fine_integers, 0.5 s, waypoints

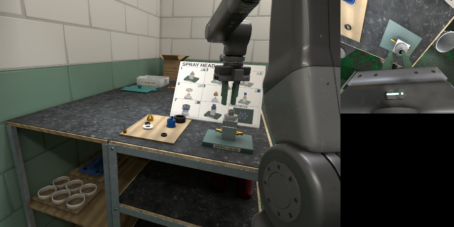R 531 -85 1069, 0 0 -100, 8 -100 0, 24. Base. Camera -134 236 1237, 94 -16 -30, -16 -99 3
53060,-8523,106906,-31388,-1220,-16,2435,0,0,0

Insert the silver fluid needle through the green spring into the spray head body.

56558,3917,105753,-31375,-1220,-55,2435,-3,-23,1
